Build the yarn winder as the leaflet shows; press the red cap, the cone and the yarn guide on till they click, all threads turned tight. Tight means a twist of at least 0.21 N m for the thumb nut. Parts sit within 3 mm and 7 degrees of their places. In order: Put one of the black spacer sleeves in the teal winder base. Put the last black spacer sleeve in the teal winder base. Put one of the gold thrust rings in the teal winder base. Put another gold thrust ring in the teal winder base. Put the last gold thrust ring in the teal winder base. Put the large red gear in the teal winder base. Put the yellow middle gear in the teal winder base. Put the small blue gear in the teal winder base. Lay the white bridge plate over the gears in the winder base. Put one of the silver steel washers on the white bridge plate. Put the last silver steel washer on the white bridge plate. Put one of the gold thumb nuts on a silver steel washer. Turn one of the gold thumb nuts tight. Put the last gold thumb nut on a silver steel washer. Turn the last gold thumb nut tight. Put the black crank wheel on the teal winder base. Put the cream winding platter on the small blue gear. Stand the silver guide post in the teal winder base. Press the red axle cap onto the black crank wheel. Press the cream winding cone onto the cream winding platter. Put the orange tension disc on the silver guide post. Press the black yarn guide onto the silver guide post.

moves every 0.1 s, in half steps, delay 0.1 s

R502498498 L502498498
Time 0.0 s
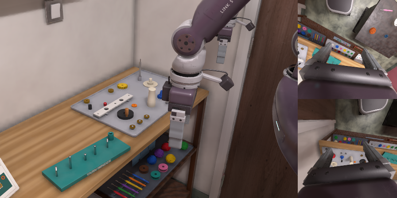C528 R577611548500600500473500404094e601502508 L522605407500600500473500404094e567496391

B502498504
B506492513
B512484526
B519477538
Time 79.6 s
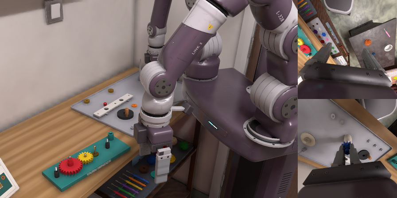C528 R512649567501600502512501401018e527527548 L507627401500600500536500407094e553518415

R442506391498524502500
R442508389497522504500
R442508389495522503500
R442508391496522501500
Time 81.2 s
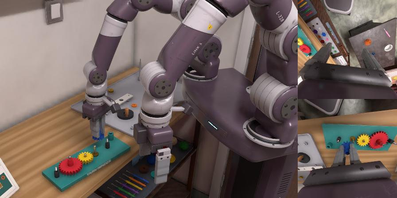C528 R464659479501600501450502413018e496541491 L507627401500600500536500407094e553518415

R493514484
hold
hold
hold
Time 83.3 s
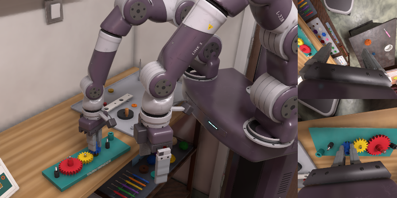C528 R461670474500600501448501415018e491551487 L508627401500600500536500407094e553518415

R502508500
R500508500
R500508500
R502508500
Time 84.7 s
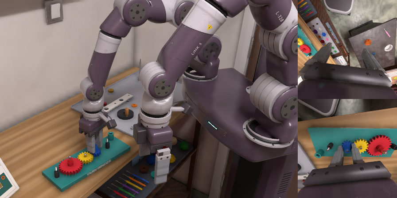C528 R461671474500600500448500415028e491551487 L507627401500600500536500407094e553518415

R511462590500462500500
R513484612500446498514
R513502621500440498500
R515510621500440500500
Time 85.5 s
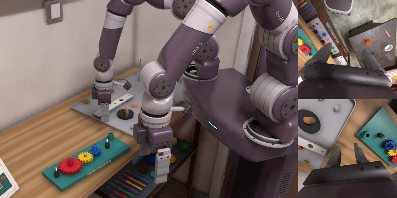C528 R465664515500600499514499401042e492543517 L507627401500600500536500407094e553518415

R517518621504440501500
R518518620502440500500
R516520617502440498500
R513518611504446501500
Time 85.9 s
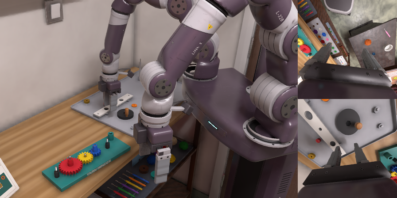C528 R468668541499600499556499417042e493547535 L507627401500600500536500407094e553518415

R512516584504462501500
R510512555504478501500
R505506527502490500500
hold
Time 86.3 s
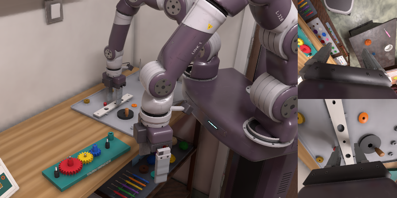C528 R470673562500600499581500442042e495552547 L507627401500600500536500407094e553518415

hold
hold
R507492507495500503509
R509486514490500508500
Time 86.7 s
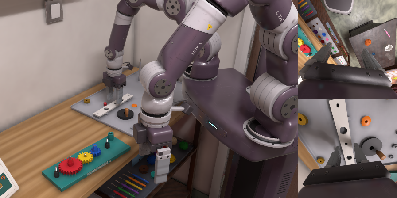C528 R470673564500600500582500443042e495553548 L507627401500600500536500407094e553518415

R511494516490502508500
R509504514491502506500
R505506507
R504502501498500502500
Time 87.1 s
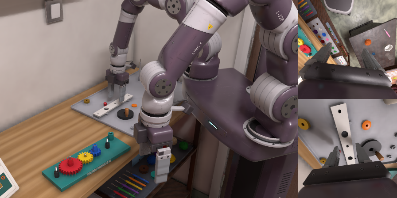C528 R472672567495600492581500442051e499553553 L508627401500600500536500407094e553518415

hold
hold
hold
hold
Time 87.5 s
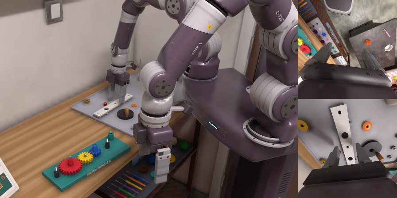C528 R472673567494599491581500442051e499553553 L507627401500600500536500407094e553518415

R502514498
R502530498
R502528498
R502516500
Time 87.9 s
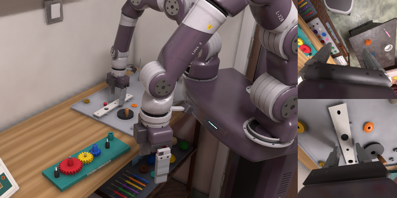C528 R472677567494599491581499442051e498556554 L507627401500600500536500407094e553518415

hold
R502500498
hold
R502498498500500500472
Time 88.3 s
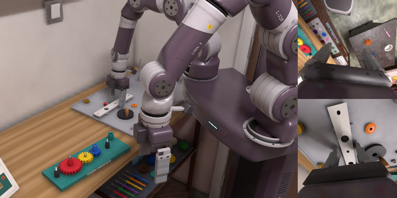C528 R472679567494599491581500442051e498558555 L507627401500600500536500407094e553518415

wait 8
R502496498
hold
hold
R503478494
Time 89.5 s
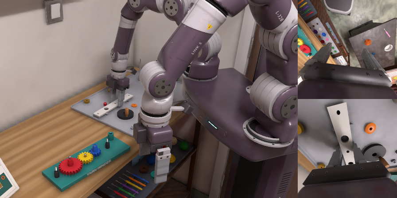C528 R472679567494599491581500442036e498558555 L507627401500600500536500407094e553518415

R501458486
R494448456
R489446422
R485456401
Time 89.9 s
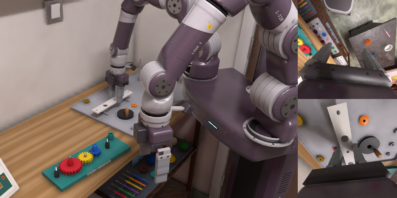C528 R471670561494599492581500442036e499552550 L507627401500600500536500407094e553518415

R484468391
R483476387
R482480384
R482484384
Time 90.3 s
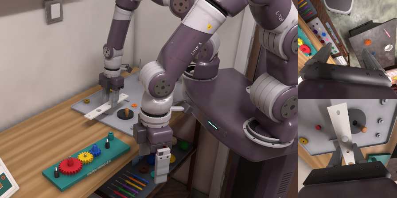C528 R467664537494600492581500442036e496543535 L507627401500600500536500407094e552518415

R482486384
R482486382498502502500
R480486384498506502500
R482488384498508500500
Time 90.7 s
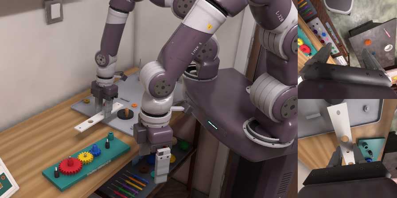C528 R463662512494600493581501441036e494541517 L507627401500600500536500407094e553518415

R482488382498508500500
R480490382498508502500
R480492384498510502500
R482498391498510500500
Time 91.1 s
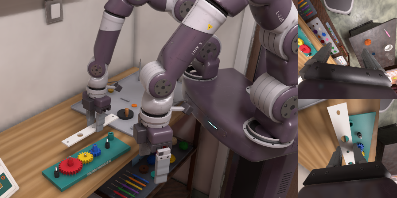C528 R459660487493600493576501436036e493540500 L507627401500600500536500407094e553518415

R484504403498508500500
R489510431
R493514460
R497510483
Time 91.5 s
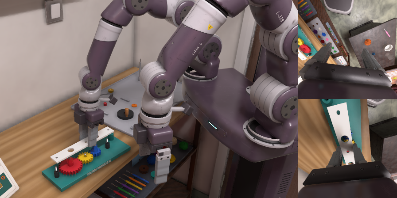C528 R456662469493600493573500432036e492544488 L507627401500600500536500407094e553518415

R499502494
hold
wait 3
R502498502
R501498504
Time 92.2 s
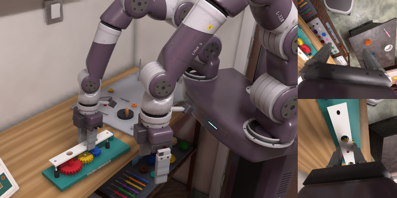C528 R455663468493599493573500432036e492546486 L507627401500600500536500407094e553518415

hold
hold
hold
R502500500
R502502500
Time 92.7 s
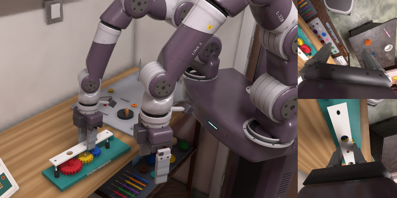C528 R455663468493599493573500432036e492546487 L507627401500600500536500407094e553518415

R500504500
R500506500
R502508500
R502508500
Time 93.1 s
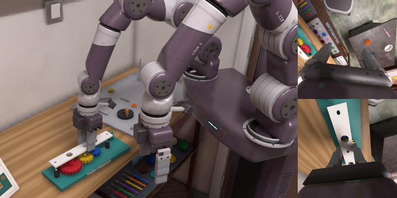C528 R455664468493600493573500432036e491547486 L507627401500600500536500407094e553518415

R502508500
R502508500
R502508500
R502508500
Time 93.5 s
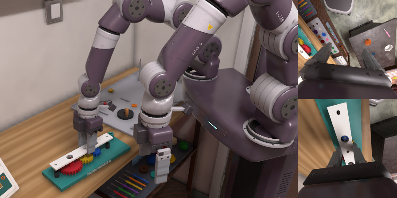C528 R455667468493600493573500432036e490549486 L507627401500600500536500407094e553518415

R502508500
R502508500
R502508502
R502508502
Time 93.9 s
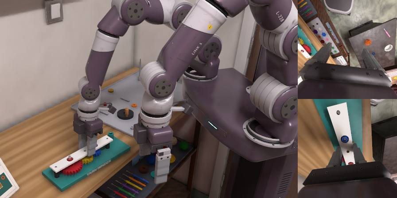C528 R455669468493599493573500432036e489551485 L507627401500600500536500407094e553518415

R502508500
R502508500
R502508500
R500508500
